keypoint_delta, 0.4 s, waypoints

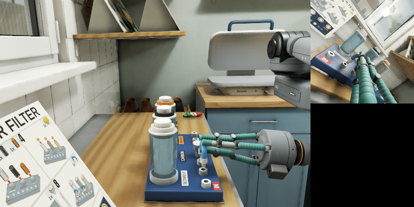R 121 255 597, -99 -11 7, 10 -99 -4, 19. Base. Camera 1207, -1 24 97, 100 3 0

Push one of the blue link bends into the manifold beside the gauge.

R499502501502491499500509500 B500500500
